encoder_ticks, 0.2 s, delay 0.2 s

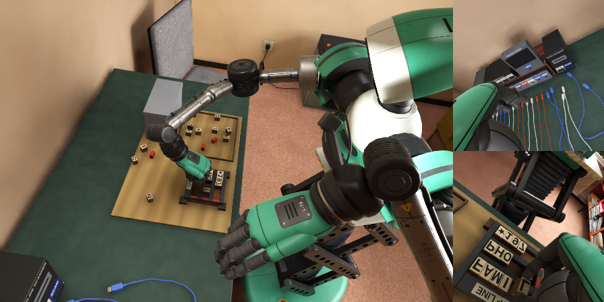R joints 77 24 -80 66 106 -105 -119, 460 -105 73, 0 0 -100, -96 29 0, 8, tips 15 29 124, 16 60 126, 7 44 65, -10 41 57, -21 41 52. L joints 104 68 -53 109 84 -104 37, 437 301 450, 0 0 -100, -100 0 0, 96, tips 15 12 123, 21 -106 124, 4 -106 125, -13 -107 122, -28 -104 102. Torso joints 282. Base. Camera 583 499 902, -21 -64 -74, -98 18 12
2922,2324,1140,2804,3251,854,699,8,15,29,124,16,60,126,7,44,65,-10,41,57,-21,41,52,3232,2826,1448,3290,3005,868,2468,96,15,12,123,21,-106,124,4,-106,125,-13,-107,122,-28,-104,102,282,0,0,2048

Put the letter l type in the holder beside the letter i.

2912,2322,1139,2797,3245,863,694,0,17,40,121,17,50,122,7,45,63,-11,42,56,-21,42,51,3232,2826,1448,3290,3005,868,2468,96,15,12,123,21,-106,124,4,-106,125,-13,-107,122,-28,-104,102,282,0,0,2048
